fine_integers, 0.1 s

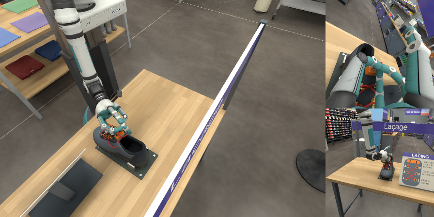R 649 -312 202, 93 -26 -24, -31 -94 -16, 0, tips 0 -6 132, 89 -29 146, 5 4 132, -7 8 136, -88 -30 145. Base. Camera 1029 -482 849, -39 46 -80, 76 65 0
64919,-31197,20154,23647,-5257,18874,0,0,-580,13231,8928,-2865,14554,458,426,13205,-671,849,13615,-8824,-3007,14490,0,0,0

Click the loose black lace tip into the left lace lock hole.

64923,-31127,20040,23630,-5239,18896,0,0,176,12577,8922,-2853,14561,-27,-62,12724,27,-146,12614,-8868,-2917,14486,3,-7,-1
